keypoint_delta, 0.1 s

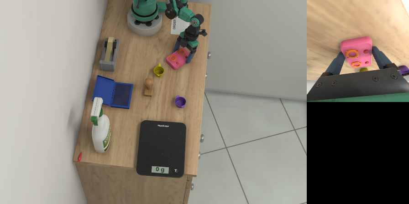R 130 1679 1201, -27 94 -21, 63 1 -77, 64. Camera 1698, 1 86 50, 100 -1 0

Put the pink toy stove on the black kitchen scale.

R501476497502500496498500505
